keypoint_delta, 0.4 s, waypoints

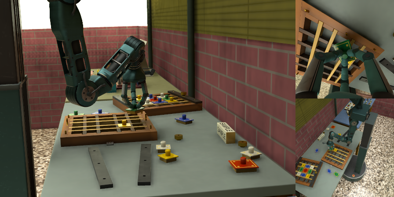R -60 332 1623, 0 100 2, 12 1 -99, 13, tips 0 -15 152, 13 8 152, -12 7 151. Base. Camera 438, -1 19 98, 100 3 0

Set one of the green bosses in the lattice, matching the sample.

R429500498494501485502500513t500506497i491497496m505498498 B500500500
